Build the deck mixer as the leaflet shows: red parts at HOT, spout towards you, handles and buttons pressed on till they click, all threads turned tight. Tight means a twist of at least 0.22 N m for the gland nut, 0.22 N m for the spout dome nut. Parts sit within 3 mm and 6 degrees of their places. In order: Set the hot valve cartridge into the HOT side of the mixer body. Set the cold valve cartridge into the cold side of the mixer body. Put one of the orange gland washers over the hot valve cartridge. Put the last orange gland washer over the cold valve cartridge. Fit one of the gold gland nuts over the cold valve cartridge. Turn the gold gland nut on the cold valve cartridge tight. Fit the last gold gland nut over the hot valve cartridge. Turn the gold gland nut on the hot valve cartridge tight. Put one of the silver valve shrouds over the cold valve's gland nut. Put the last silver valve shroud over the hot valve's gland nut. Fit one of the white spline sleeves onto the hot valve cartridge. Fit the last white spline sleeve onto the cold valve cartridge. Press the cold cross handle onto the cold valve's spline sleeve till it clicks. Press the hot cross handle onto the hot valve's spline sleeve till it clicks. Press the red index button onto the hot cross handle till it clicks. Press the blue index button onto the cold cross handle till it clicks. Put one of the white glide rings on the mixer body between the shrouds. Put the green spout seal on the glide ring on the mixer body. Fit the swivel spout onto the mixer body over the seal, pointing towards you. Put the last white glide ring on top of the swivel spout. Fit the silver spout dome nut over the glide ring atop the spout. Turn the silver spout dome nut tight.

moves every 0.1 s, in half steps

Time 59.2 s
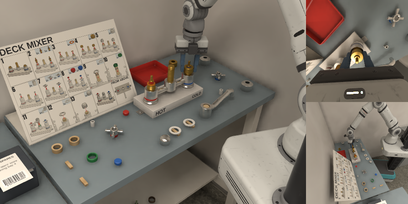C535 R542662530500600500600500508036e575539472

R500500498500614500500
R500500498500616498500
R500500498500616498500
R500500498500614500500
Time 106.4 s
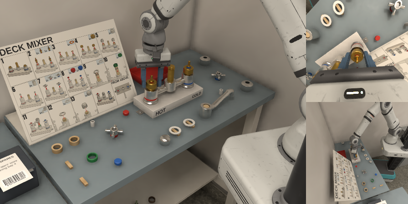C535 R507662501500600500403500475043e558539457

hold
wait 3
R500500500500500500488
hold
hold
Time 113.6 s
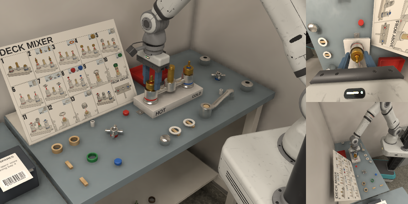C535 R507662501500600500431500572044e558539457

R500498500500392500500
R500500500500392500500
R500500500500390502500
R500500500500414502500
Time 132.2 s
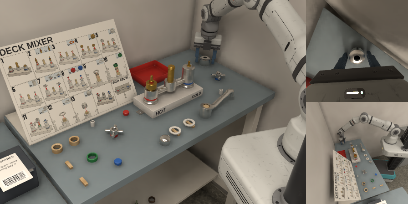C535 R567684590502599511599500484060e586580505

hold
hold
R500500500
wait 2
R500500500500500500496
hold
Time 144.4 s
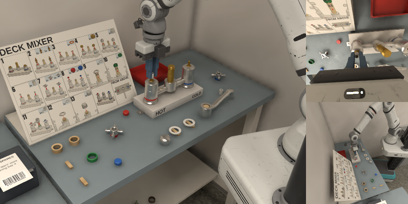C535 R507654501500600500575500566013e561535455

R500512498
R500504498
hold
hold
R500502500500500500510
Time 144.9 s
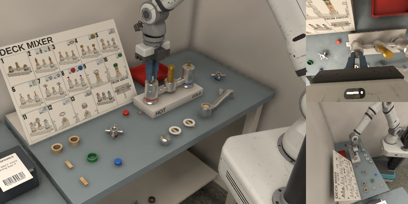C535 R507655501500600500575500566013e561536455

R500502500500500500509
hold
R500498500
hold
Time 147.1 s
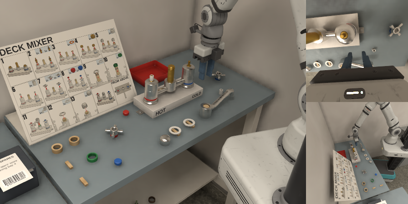C535 R557663521500600500575500566030e583533468

R578558534
R575556531
R564548526
R549536520
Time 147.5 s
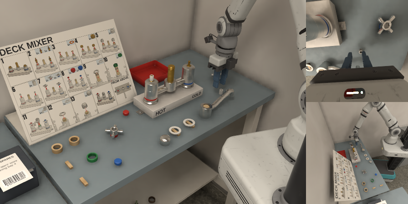C535 R573676528500600500575500566030e588539478

R526520513
R509506504
hold
hold
hold
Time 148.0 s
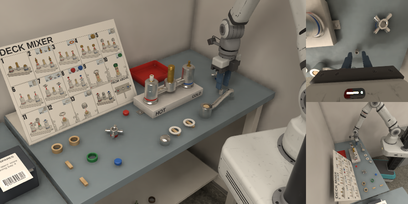C535 R575678529500600500575500566030e590541481

R500514498
R500528498
R500532500
R498526500
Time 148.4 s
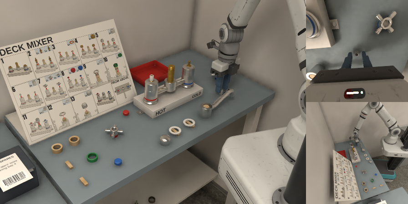C535 R575682529501600500575500566030e589544483

hold
R500504500
hold
hold
R500500498500500502480
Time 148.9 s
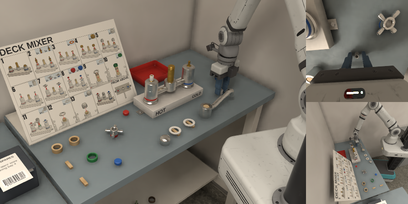C535 R575684529501600500575500566030e588545484

hold
hold
hold
hold
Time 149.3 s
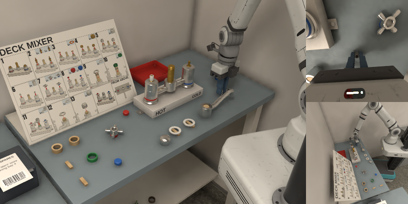C535 R575684529500600500575500566013e589545484

hold
R500498500500500500497
R500498500500500500497
R500500500500500500497
R500500500500500500506
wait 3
R496480499
R490460500
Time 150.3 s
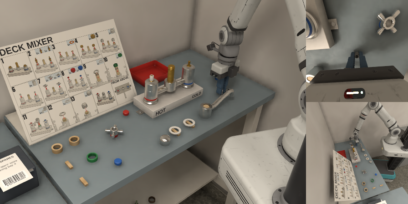C535 R575684529500600500575500566013e589544484

R475442500
R461432501
R446420503
R440412502
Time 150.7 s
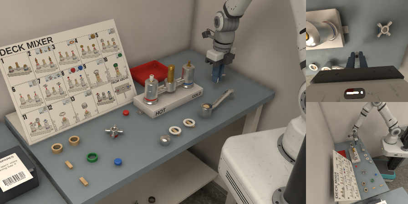C535 R567669529500600500575500566013e587537475

R438408501
R438408501
R434420502
R430436501
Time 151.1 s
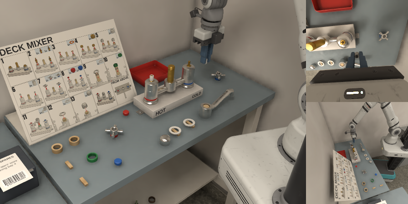C535 R554650530500600500575500566013e585531466

R430468501
R436496501500500500500
R460512503
R485512502
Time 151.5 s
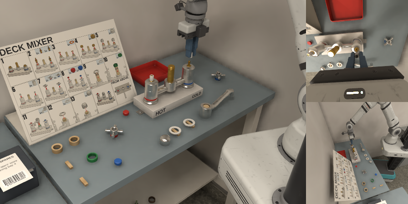C535 R542647530500600500575500566013e579533466

R500508500
hold
hold
hold
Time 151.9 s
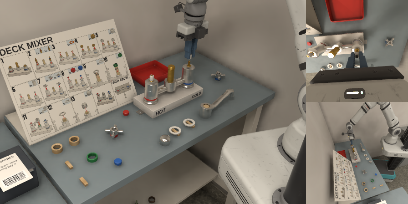C535 R541648530500600500575500566013e579533466

R502506499
R502514499
R500516498
R500514500
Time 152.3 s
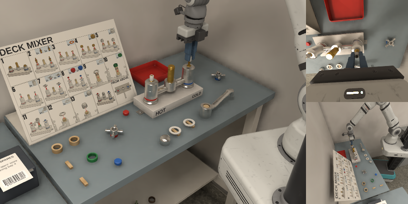C535 R542651530500600500575500566013e579534467

R500518500
R500524500
R500522500
R500512500
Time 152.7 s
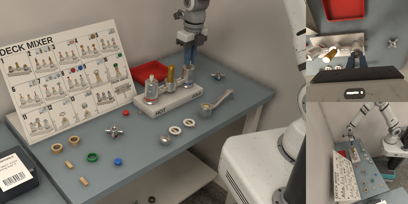C535 R542655530500600500575500566013e577536469

hold
hold
R500500500500500500510
R500500500500500500509
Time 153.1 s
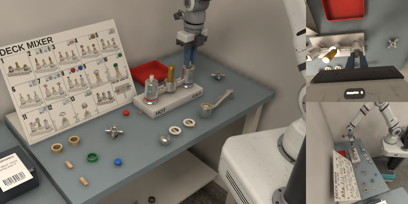C535 R542655530500600500575500566015e577536469

hold
hold
hold
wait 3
R505474503500500500526
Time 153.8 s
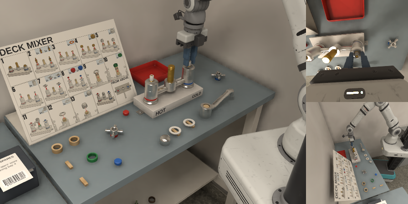C535 R542655530500600500575500566022e577536469

R514454510
R540460528
R566490549500498500500
R577524562
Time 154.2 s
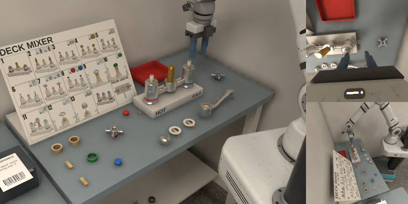C535 R552649538500600500575500566048e582534469

R576548560500496500500
R570566552
R566572551
R564574549500498500500
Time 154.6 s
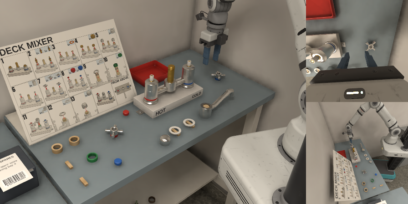C535 R566663549500600499574501568048e587542481

R561570546
R552560540502498499500
R541548533502498499500
R524526518
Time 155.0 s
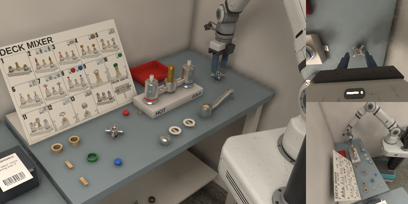C535 R576674556500600500573500569048e591551491

R509508506
hold
R499500498
R500502500
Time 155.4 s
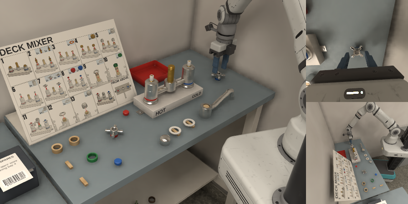C535 R577675557500600500573500569048e592552491

R499510498
R499520498
R499528498
R500528500
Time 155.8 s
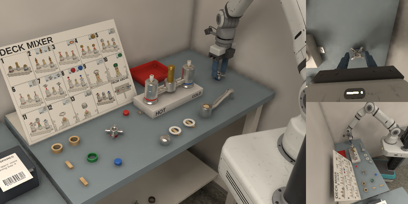C535 R577679557500600500573500569048e591554493

R500522500
R500516500
hold
hold
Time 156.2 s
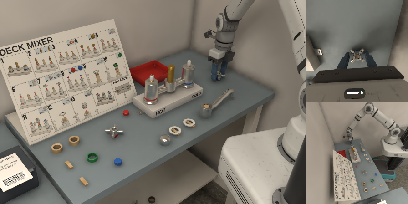C535 R577683557500600500573500569048e591556494

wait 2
R500500498500498500472
hold
R500498500500500500500
hold
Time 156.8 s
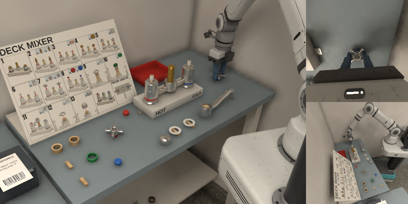C535 R577683556500600500572500569033e591556494

hold
hold
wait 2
R497482497500496500500
R492464492500490500500
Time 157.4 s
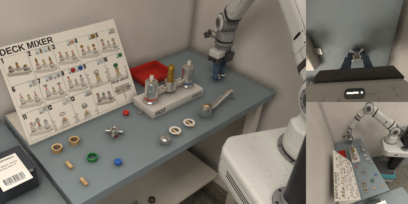C535 R576682556500600500572500570031e591555494

R480448483500484500500
R467442473500478500500
R455432466500470500500
R448426460500466500500
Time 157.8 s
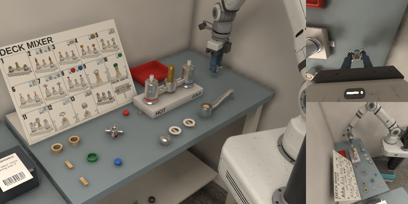C535 R570670552500600500560500580031e589547486

R445422458500464500500
R445422458498464501500
R445422456498464501500
R443424455500464500500
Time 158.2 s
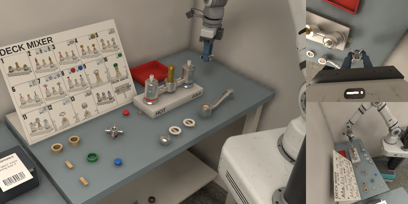C535 R558653543500600500537500593031e585537475

R440438452500464500500
R436460451500466500500
R441486455498472500500
R449502463500478500500
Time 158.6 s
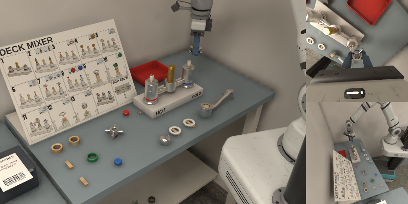C535 R545644533501600500513500599031e581532466

R470510478500486502500
R490512491
hold
hold
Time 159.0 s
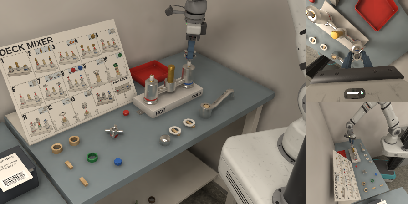C535 R541646530500600500507500600031e579532465

hold
R502506500
R502514500
R502516500
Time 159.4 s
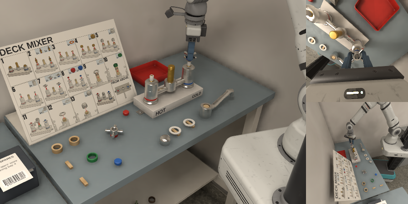C535 R542648530500600500507500600031e579533466

R500514500
R500516500
R500522500
R500522500
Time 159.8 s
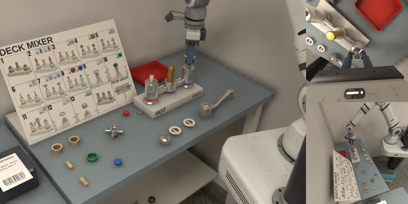C535 R542652530500600500507500600031e578534468

R500518500
R500514500
R500520500
R500526500
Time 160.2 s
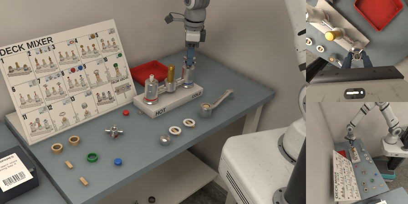C535 R542653530500600500507500600031e578535468

R500532500
R502532500
hold
hold
R502514500
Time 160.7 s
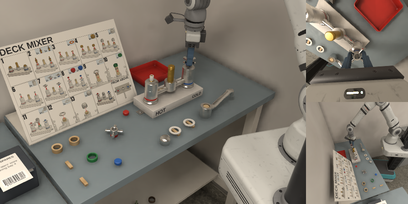C535 R542653530499600501507499600031e578535469

R502498500
R502494500
hold
hold
R502494500499500498515
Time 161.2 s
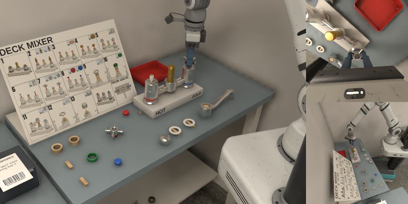C535 R542653530499600500507500600031e578535468

hold
hold
hold
hold
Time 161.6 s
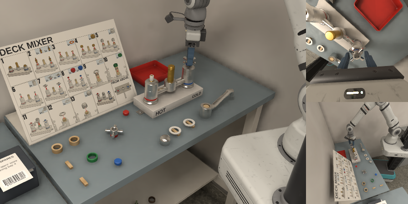C535 R542652530500600500507500600046e578535468

hold
hold
hold
R501474494500504500500
R504450483500508500500
